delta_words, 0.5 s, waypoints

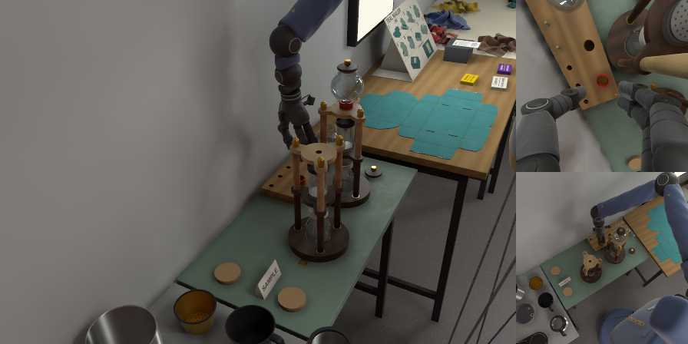R 69 822 1328, 8 100 3, 56 -2 -83, 53, tips 0 -38 177, 15 37 178, -15 37 178. Base. Camera 946, -4 56 83, 100 7 0

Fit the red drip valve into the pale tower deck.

R right 1 down 112 near 2 tipaway 1 tipleft 1 open 1t500500500i500500500m500500500
